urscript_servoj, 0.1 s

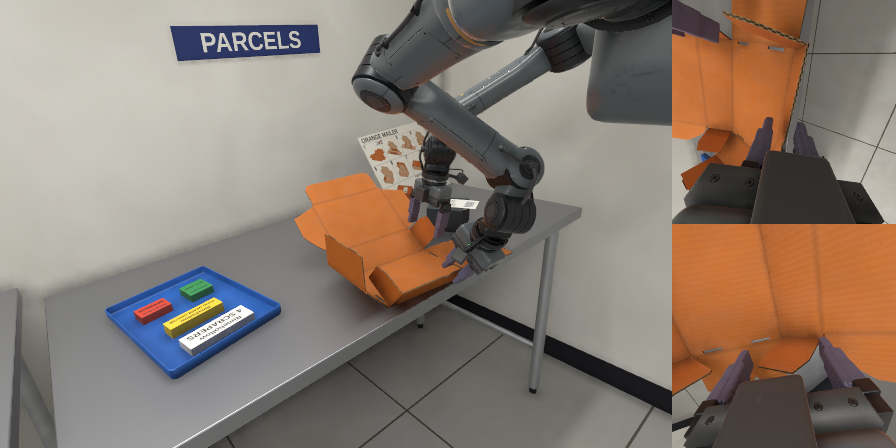R joints 81 16 -118 66 -49 1 55, 585 -111 78, 14 11 -98, 99 -2 14, 94. L joints 78 -8 -133 100 -67 -53 115, 379 -3 61, 59 -1 -80, -80 2 -59, 31. Torso joints 526. Base. Camera -153 585 490, 81 -46 -36, -52 -85 -9
servoj([1.4216, 0.2782, -2.0590, 1.1601, -0.8570, 0.0225, 0.9567]) # right
rq_move(0) # right
servoj([1.3606, -0.1424, -2.3162, 1.7494, -1.1634, -0.9227, 2.0004]) # left
rq_move(170) # left
set_torso([0.526])
set_base([0.000, 0.000, 0.0000])

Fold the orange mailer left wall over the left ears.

servoj([1.4200, 0.2770, -2.0596, 1.1576, -0.8559, 0.0228, 0.9560]) # right
servoj([1.3024, -0.0837, -2.3055, 1.6673, -1.0265, -0.9597, 1.8053]) # left
rq_move(254) # left
set_base([0.000, 0.000, -0.0001])
